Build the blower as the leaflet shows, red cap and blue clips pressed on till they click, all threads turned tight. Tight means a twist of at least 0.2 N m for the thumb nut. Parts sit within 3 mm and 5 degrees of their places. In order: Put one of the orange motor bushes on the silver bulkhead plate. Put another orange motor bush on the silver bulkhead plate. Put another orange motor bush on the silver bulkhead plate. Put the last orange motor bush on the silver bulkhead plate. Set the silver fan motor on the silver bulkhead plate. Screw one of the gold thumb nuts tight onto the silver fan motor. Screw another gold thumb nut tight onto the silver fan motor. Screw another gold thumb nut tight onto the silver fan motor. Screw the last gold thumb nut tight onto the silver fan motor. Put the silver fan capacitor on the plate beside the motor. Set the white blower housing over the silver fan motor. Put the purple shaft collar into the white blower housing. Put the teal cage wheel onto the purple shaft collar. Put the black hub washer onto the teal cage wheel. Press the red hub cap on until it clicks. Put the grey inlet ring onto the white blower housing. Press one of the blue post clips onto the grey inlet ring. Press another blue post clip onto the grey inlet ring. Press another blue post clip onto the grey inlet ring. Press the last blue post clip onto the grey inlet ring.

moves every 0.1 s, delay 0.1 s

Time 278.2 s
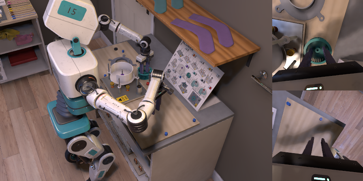C543 R527799525500600500430500428033e501737455 L514827641500600500569500572045e447736662

hold
hold
hold
L500500500500501500460
L500500500500501500460
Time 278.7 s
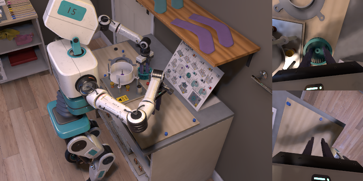C543 R527799525500600500430500428033e501737455 L515827641500600500570500572045e447736663

L500500500500500500460
hold
L500500500500500500471
hold
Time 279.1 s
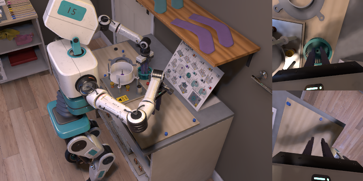C543 R527799525500600500430500428033e501737455 L515827641500600500570500572022e447736663

L500495500
L500487500
L500476500
L498465499
